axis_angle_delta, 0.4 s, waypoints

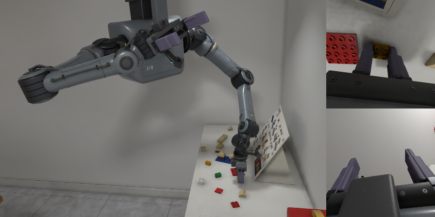R 583 -264 808, 97 -3 23, 6 -93 -36, 94. L 332 243 12, 0 0 -100, 69 -73 0, 31. Base. Camera 1076 -701 848, -78 53 -34, 59 80 -10

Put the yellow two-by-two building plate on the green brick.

left position: -2.1 2.7 3.9; rotation: 0.00 -0.03 -1.00 4.9; gripper: 0.1
base: 0.0 0.0 0.0
